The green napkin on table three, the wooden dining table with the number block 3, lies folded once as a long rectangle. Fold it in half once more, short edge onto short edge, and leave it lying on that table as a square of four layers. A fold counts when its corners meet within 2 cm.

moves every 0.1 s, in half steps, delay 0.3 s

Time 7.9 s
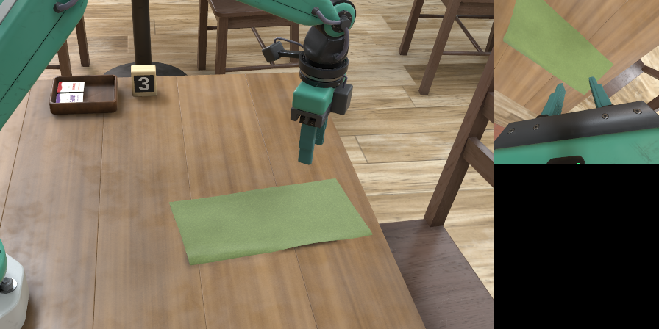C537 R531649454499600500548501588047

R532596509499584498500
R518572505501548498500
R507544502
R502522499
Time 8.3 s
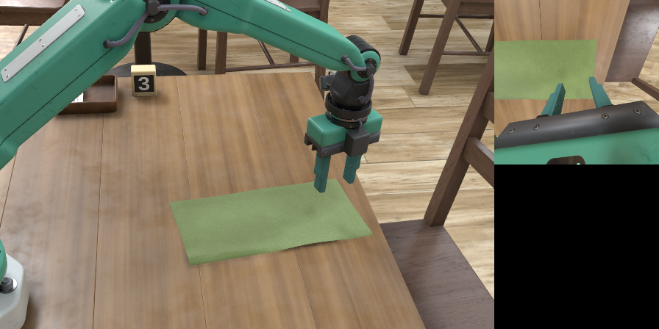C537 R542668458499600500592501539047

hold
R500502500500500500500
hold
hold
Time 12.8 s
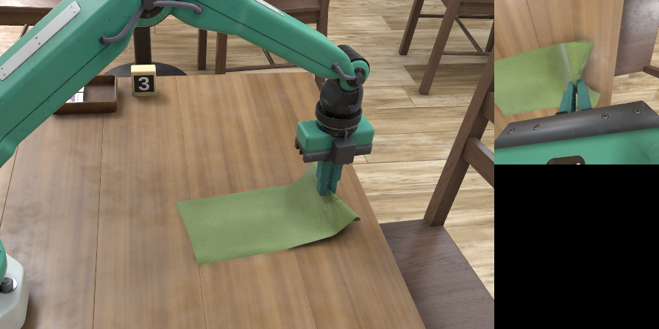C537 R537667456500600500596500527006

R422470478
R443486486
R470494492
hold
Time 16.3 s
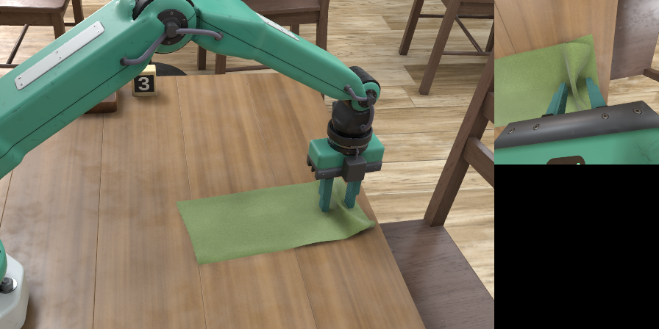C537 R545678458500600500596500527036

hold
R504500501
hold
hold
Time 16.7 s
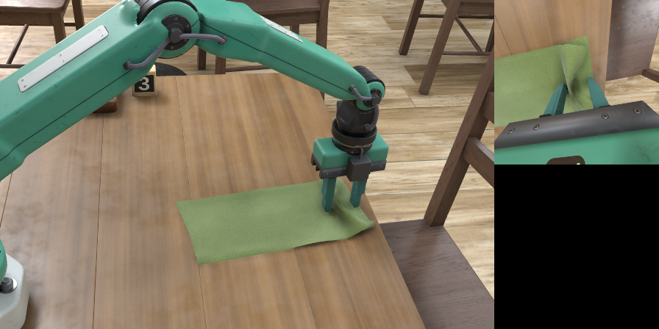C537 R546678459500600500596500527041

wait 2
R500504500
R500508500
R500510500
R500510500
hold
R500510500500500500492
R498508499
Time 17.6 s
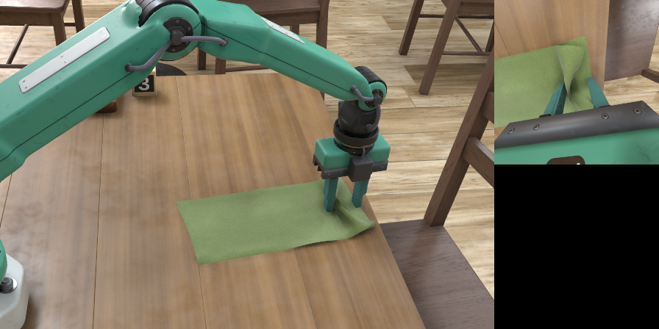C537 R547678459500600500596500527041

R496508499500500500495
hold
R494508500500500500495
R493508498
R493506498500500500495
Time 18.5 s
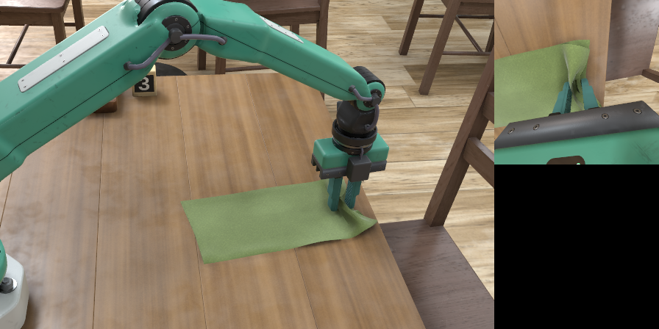C537 R546678459500600500596500527020

hold
R496508499500500500495
R496508499501500502495
R496508499
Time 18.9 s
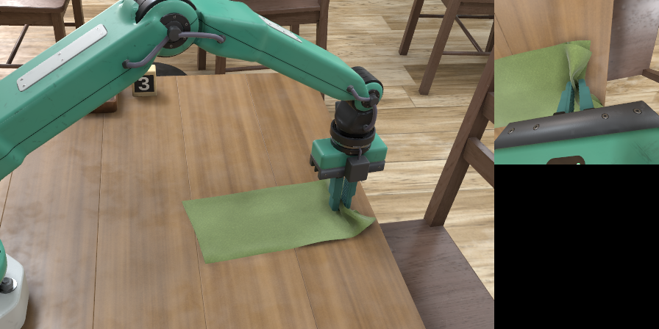C537 R545678459500600500596500527010

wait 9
R498510499
hold
hold
R496508499
hold
hold
hold
hold
R498510499
hold
hold
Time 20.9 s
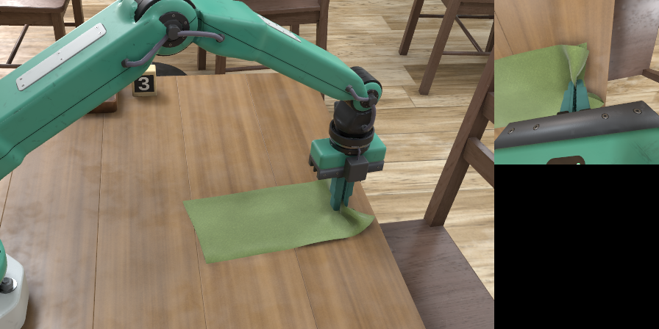C537 R545678459500600500596500527003

R496508499
hold
hold
hold
R498510499
hold
hold
R498508499
hold
hold
hold
hold
R498510499
hold
R498508499
hold
hold
hold
hold
hold
R498510499
hold
R498508499
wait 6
R498502499500500500500
R496500499
R495492497501502502500
R493478498
R486454496
R477436494500500500500
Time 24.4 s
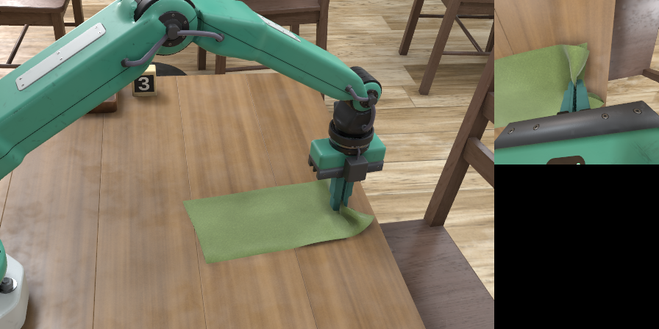C537 R545678459500600500596500527003

R464424490
R450420486
R434426482
R423436480
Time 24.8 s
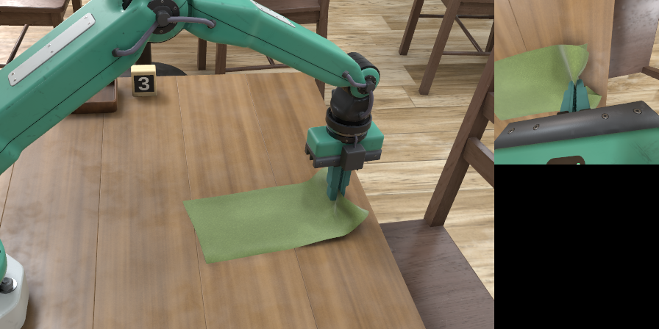C537 R542671458500600500597500526003

R418456479
R423472480
R445486485
R470494492
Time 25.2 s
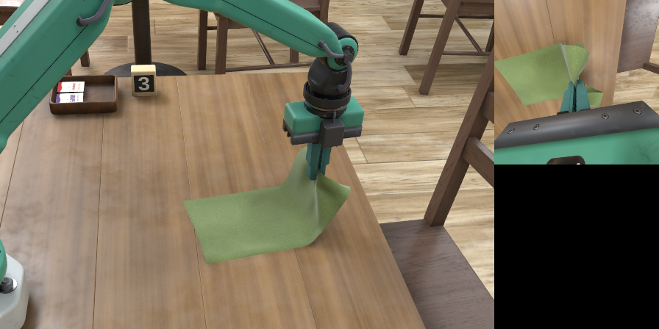C537 R531659455500600500597500526003

hold
hold
hold
hold
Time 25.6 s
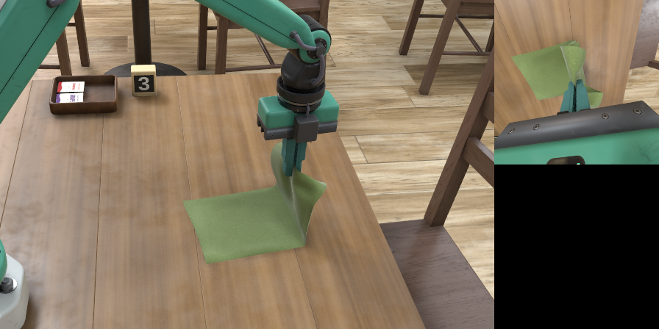C537 R522656453500600500597500526003

hold
R477504492
R452508485500498500500
R430520482
R423534480500496500500
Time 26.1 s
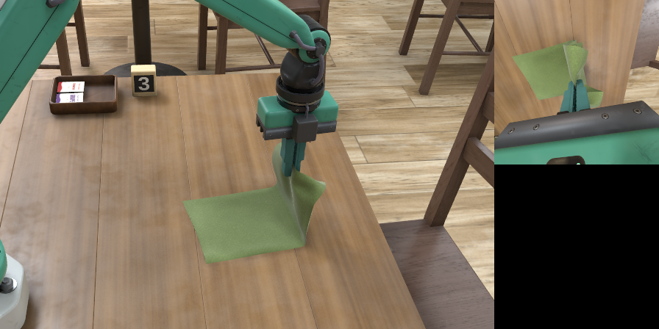C537 R522656452500600500597500526003

R422550478
R427560478
R433566480500498500500
R443566486
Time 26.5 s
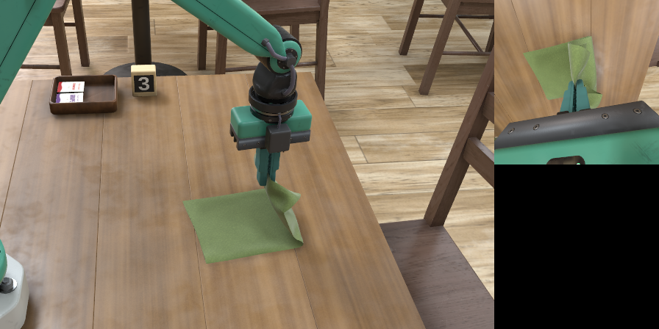C537 R511660449500600500596500527003

R457558488
R470546492500500500531
R484528494
hold
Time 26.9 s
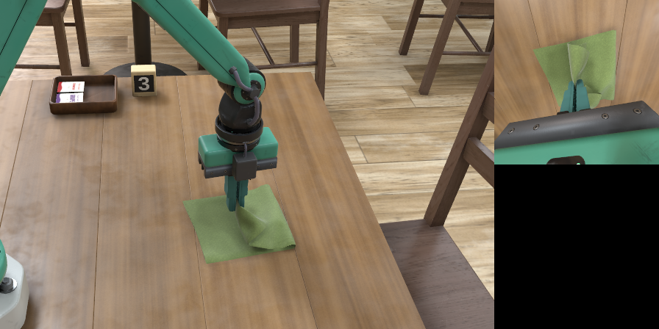C537 R500671446500600500596500528003

hold
R500498500500500500506
R502482499
R504466501500494500516
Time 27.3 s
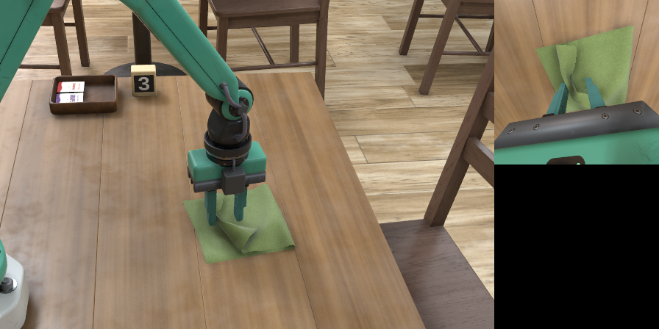C537 R497676445500600500596500528034

R509454502500468500500
R512456505500438500522
R518468505500408500500
R523480508500392500520
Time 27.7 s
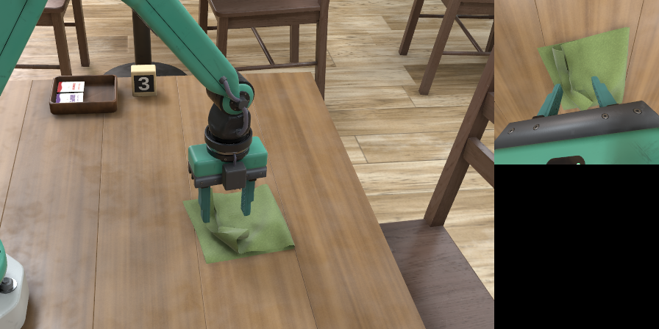C537 R498672446500600500595500530056

R525492507500384500500
R528502508500380500500
R528508508500380500508
R525516507500382500500
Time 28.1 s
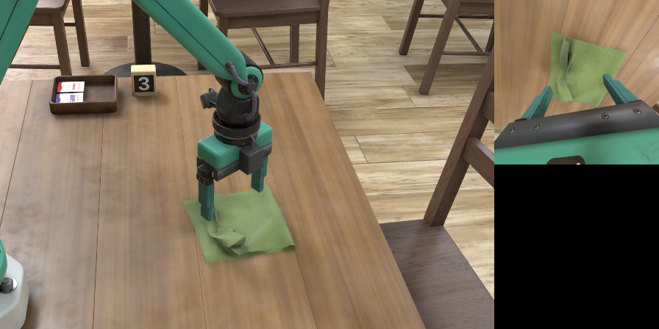C537 R501667446500600500568500574096

R521522506500392500500
R516524506500416500500
R509524503500442500500
R504516501500470500500
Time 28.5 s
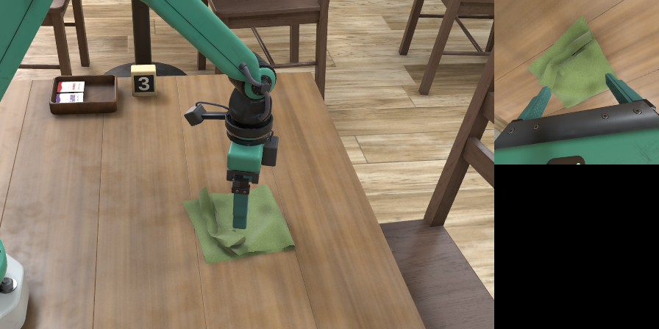C537 R506669448500600500497500600104

hold
hold
hold
R502510501
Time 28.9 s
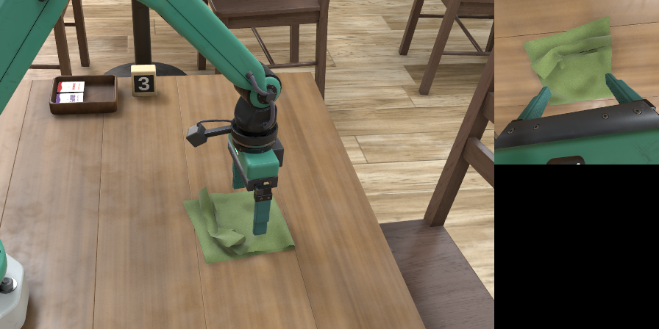C537 R507672448500600500472500596104

R502522501
R498528501
R486524496
R472516492
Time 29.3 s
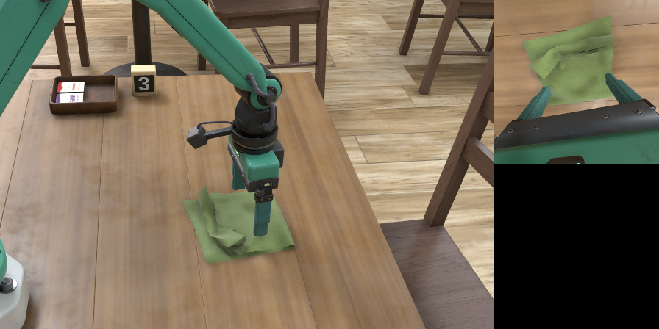C537 R507673448500600500472500596104

R464508490
R457502488
R452500487
R450498486
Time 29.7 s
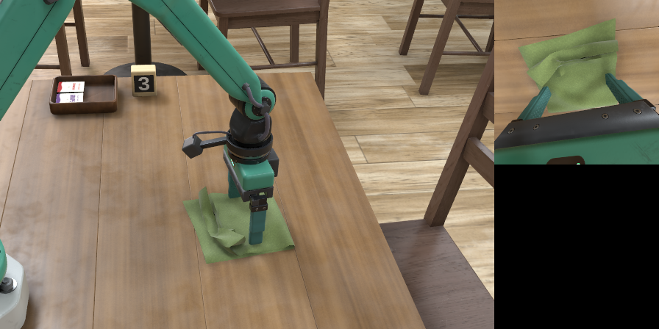C537 R504677447500600500472500596104

R449498484
R451498483
R451498483
R452500485
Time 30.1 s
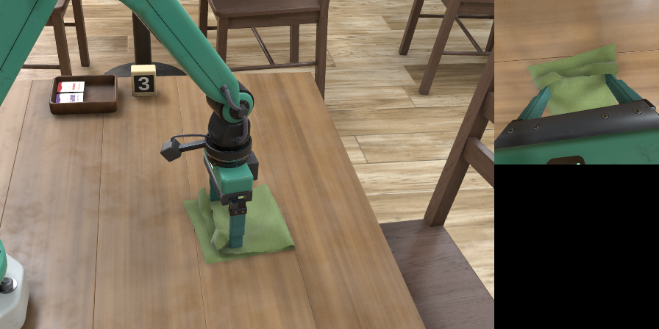C537 R496677445500600500472500596104

R452500485
R459498487
R466492491
R477478494
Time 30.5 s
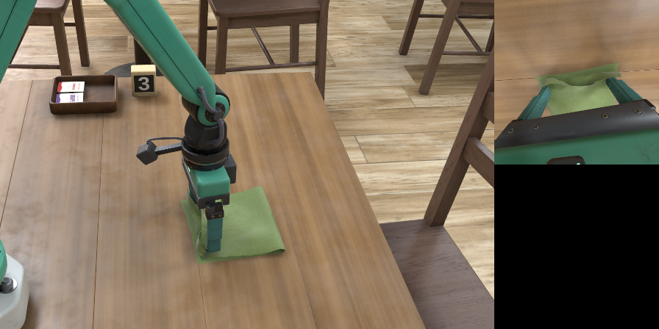C537 R488677443500600500472500596104

R486464496
R500442500
R511428503
R525424507
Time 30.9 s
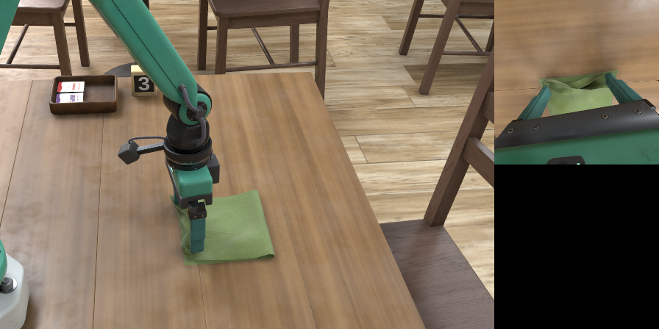C537 R482674441500600500472500596104

R536430510
R539448511
R536464510
R523480508
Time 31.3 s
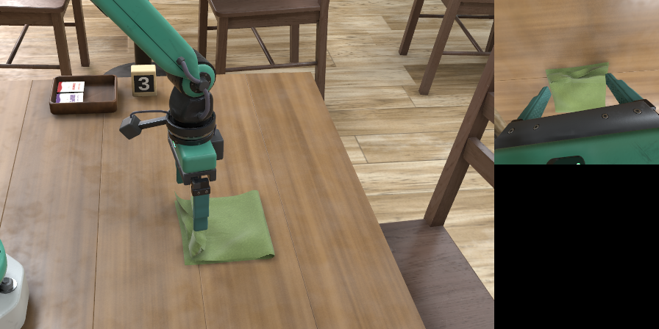C537 R485663442500600500472500596104

hold
hold
R500500500
hold
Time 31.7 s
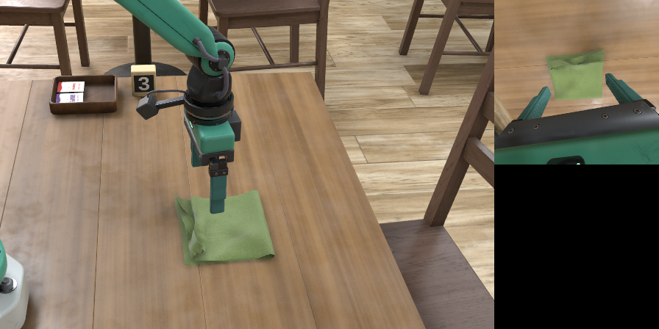C537 R490657443500600500472500596104

hold
R502502493500514500497
R504506484500532500491
R506512471502566499500
R509518460501594498485
R511524453501616498500
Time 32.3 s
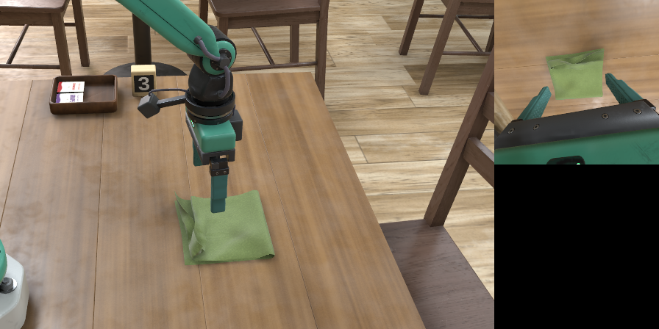C537 R491657443500600500475500597104

R512528450501626498495
R511536453504632499500
R511540459504632499500
R507546469504626499500
